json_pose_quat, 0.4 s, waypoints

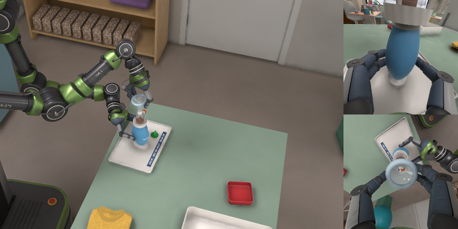R 639 128 1119, 1 1 -100, -84 55 0, 49, tips 0 -33 145, 12 33 147, -12 33 146. L 631 133 921, 85 -48 -22, -49 -87 1, 54, tips 0 36 144, 12 -36 146, -12 -35 146. Base. Camera 907 -1173 2414, -7 69 -72, 99 15 5
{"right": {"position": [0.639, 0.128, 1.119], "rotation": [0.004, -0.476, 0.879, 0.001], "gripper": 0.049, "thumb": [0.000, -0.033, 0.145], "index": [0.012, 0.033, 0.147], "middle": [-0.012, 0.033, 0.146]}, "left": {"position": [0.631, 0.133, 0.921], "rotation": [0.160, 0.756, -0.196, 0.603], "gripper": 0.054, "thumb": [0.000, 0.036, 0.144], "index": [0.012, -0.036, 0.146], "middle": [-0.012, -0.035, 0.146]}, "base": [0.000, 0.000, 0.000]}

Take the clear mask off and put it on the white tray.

{"right": {"position": [0.639, 0.128, 1.123], "rotation": [0.003, -0.476, 0.880, 0.001], "gripper": 0.036, "thumb": [0.000, -0.032, 0.145], "index": [0.012, 0.031, 0.147], "middle": [-0.012, 0.031, 0.146]}, "left": {"position": [0.630, 0.133, 0.920], "rotation": [0.163, 0.759, -0.193, 0.600], "gripper": 0.040, "thumb": [0.000, 0.007, 0.135], "index": [0.012, -0.012, 0.141], "middle": [-0.012, -0.010, 0.139]}}
